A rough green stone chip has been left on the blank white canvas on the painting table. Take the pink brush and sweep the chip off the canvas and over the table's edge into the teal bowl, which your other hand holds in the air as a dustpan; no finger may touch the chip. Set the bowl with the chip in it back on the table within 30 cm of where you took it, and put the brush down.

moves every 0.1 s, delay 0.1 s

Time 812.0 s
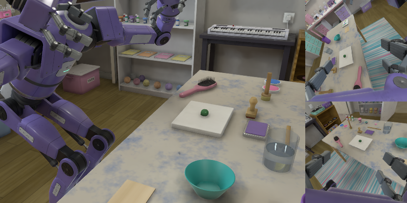C524 R456537438579555527505539408128e362572402 L510537537480555419416533543128e509573632

hold
R501500499 L501501499500499501500
R502501498502501501460 L502503498501498503460
R506505494505503502460 L505511494502494509460
R511509489509506503460 L510520489504489517460
R518513482512509504460 L516530484506484524460
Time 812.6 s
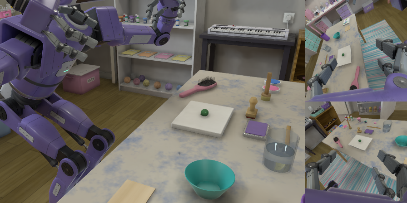C524 R458539436579555528501544410096e362572402 L512541535480555419410523538101e508574633

R524517475515511505460 L520537480507480529465
R528521470516512506460 L521541477508478531500
R531522468516513506460 L523543476508478532500
R532523467515514508460 L523544477508478533500
R532524466513516510462 L523544477508477533500
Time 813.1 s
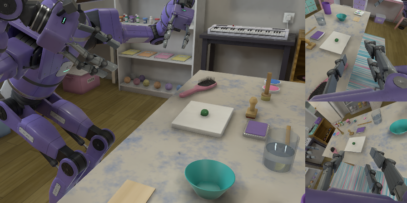C524 R475550419578557526474568431050e361569402 L525565522479555419409459496057e505573637

R532524466511518511500 L522541477509477532500
R531523466510519512500 L521538479509477532500e508494493
R532524466509520513500 L516530484513476530500e511489490
R532524467508521512500 L511521490520475528500e515477486
R531525466507522511500 L506511495526472524500e518471481
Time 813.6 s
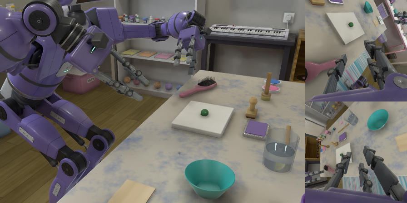C524 R492564401570570512438568461030e370551399 L534583512480563424458425449057e510567632

R531527466507522510500 L503505499530470521500
R531530467507523509500 L502505502531468519500
R530533469506523509500 L502508502531466516500
R525532473505523508500 L500512502530464512500
R519528479505524507500 L500515502528463509500
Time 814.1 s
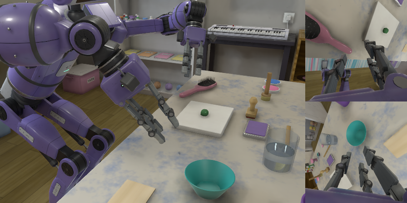C524 R507579385559581497419559496030e385532401 L535587513490590457520460411057e520559619

R512522486504522506500 L500516502527465504500
R507515493503519505500e523488506 L500515501525469500500
R503509497502514503500 L500510500519478498500e511490468
R501504499500508502500 L499505501512488498500e506488480
R500500501500503501500 L499502501506494499500e503493490
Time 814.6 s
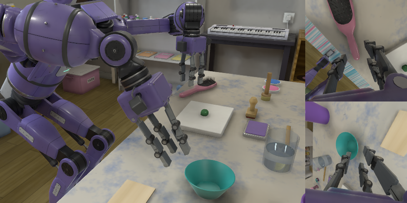C524 R512589379547587483418550529030e401521405 L535594514500600498569499427057e530554596

R500499501500501500500 L500501500
hold
hold
hold
R501502500 L500503500
R503505500 L499506500
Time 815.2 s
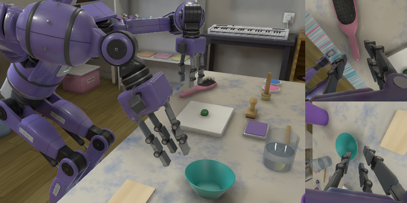C524 R512589379547587483419550530030e401522405 L535595514500600500570500429057e530554595

R505510499 L499512501
R507515498 L499517501
R509517497 L499519500
R509516497 L499519500
R507513498 L499515500
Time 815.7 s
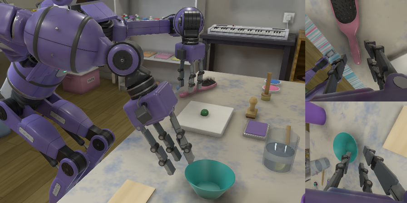C524 R515595378547587483418550530030e406521406 L535602514500600500570500429057e530557596

R505509499 L500511500
R502505499 L500506500
R501502499 L500503500
hold
hold
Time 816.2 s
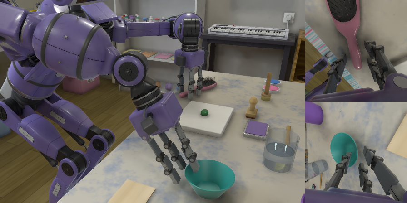C524 R517599377547587483419550530030e409522406 L535607514500600500570500429057e530559597

R500501500500500500470 L500500500500501500460
L500500500500501500460
R500500500 L500500500500500500460
hold
L500500500500500500460
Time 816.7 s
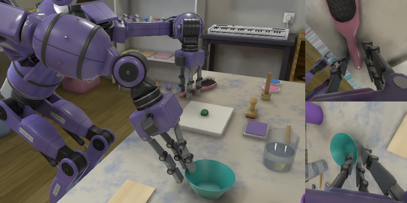C524 R517599377547587483419550530004e410522406 L535607514500600500570500428036e530559597

L500500500500500500472
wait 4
R500498500 L500496500
R500494500 L500489500
R499486501500499500500 L500476500
R497481502500497501500 L500463500e501481495
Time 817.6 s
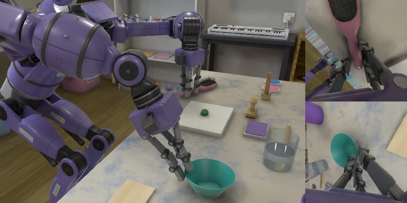C524 R517598377547587483418550530001e409521406 L535605514500600500570500428028e530558597

R491482505499491502500 L500454500500501499500e500470495
R483488509499485503500 L502452498500504497500e498462498
R472494516500480504500 L505455495498513492500e496464500
R465498524501477504500e464517490 L508461492496522486500
R465500535501475503500 L512475489497531480500
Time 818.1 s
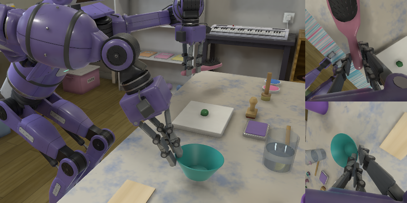C524 R508591383545589494411545507001e396525403 L536579512508600496558492419028e529541596

R468502544501475503500 L517489486500537477500
R472500553502475502500 L519495484503538476500e499498502
R473499558503475501500 L518498484506537474500e499498502
R474499560503475500500 L517499484508537472500e499501503
R475500560503474499500 L518499483511536472500e500504503
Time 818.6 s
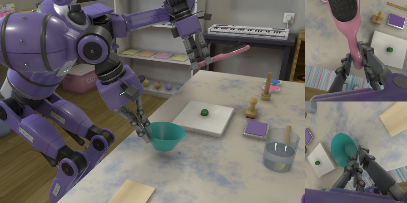C524 R492591407540590514415543470001e383535400 L544574505541590484494485401028e528540596

R475501560503474498500 L518500483514533471500
R475501560504476497500e489508500 L517500483516531471500
R477506558503480497500 L516499484520529473500
R480512557502484497500 L517499484523528477500
R486523554502491498500 L517501484526527482500
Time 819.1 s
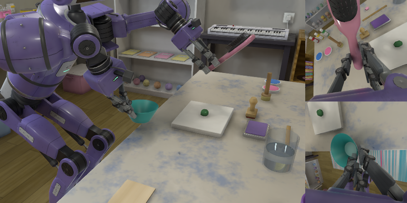C524 R478593442533588535440548436001e376541400 L555573495570565471437537431028e529541595

R492531551501496499500 L517500484528526485500
R498536548501499500500 L516500484529526487500
R503538543 L516502485529525487500
R506537534 L515508486527524488500
R508534525 L513516487525522489500
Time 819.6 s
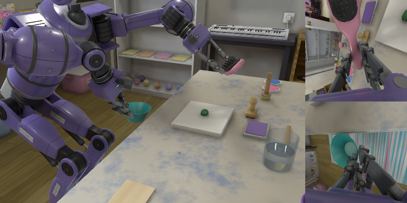C524 R476609466532587538445549433001e387531401 L563574487573562470433574491028e530539589

R509525513e536485508 L509528491518516492500e502504493
R510515503e523495505 L505537495511510495500
R512507497e514498503 L502536498505505498500
R512503496 L500530500
R509500496 L499519501500500500500
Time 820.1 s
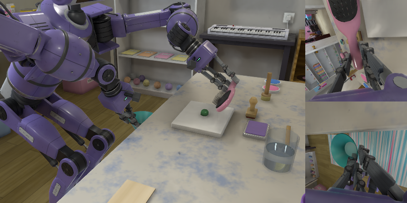C524 R481620472531587538445550433001e404523405 L568589482573561469446579530028e531543585

R504500497 L499509500
L499503500
R500500500
hold
hold
